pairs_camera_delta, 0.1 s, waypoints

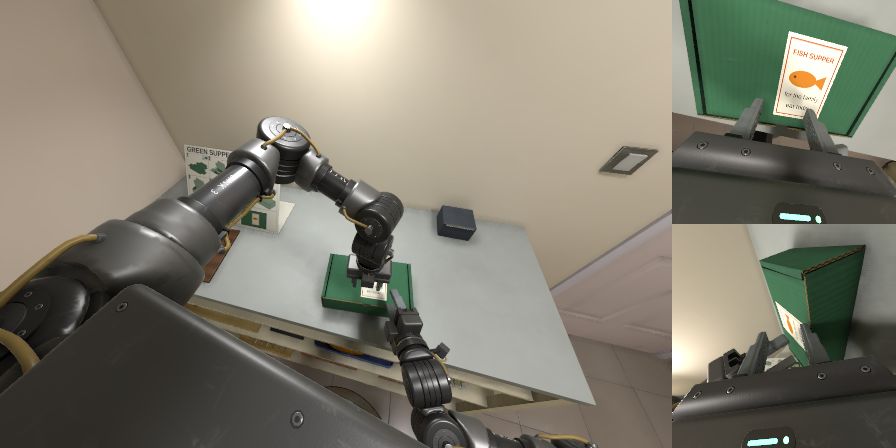R 156 213 618, -8 -45 89, -8 89 44, 45. L 89 177 654, 4 64 77, 98 11 -14, 58. Base. Camera 1572, 0 -67 -74

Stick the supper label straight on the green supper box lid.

R: position x=+75 y=+13 z=-46 rotation rx=-0.1 ry=+0.3 rz=+0.0 grip=+15 | L: position x=-97 y=-40 z=-20 rotation rx=-2.2 ry=+7.0 rz=-7.2 grip=+2 | base forward=-1 left=+0 turn_left=+0.0
